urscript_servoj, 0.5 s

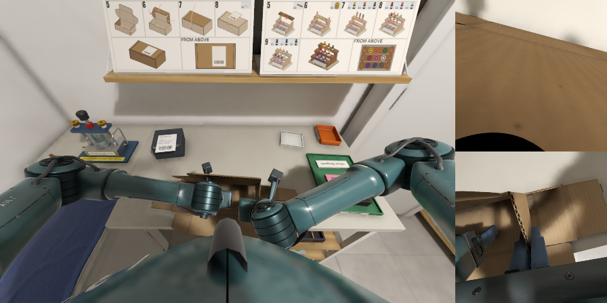R joints 72 28 -109 136 -155 101 -64, 343 -87 88, 61 -5 -79, -8 -100 0, 3. L joints 63 25 -100 115 -150 83 -86, 393 39 18, 46 -3 -89, -7 -100 0, 80. Torso joints 454. Base. Head 0 46. Camera 107 0 544, 70 0 -72, 0 -100 0
servoj([1.2536, 0.4871, -1.9021, 2.3748, -2.7021, 1.7638, -1.1208]) # right
rq_move(248) # right
servoj([1.0972, 0.4357, -1.7521, 2.0080, -2.6106, 1.4503, -1.4935]) # left
rq_move(70) # left
set_torso([0.454])
set_base([0.000, 0.000, 0.0000])
set_head([-0.0007, 0.8013])

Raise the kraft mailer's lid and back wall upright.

servoj([1.3753, 0.5779, -1.7124, 2.2438, -2.2235, 1.5548, -1.3696]) # right
rq_move(255) # right
servoj([1.0849, 0.4332, -1.7633, 1.9794, -2.6077, 1.4372, -1.4974]) # left
rq_move(71) # left
set_base([0.000, 0.000, -0.0001])
set_head([-0.0023, 0.8009])
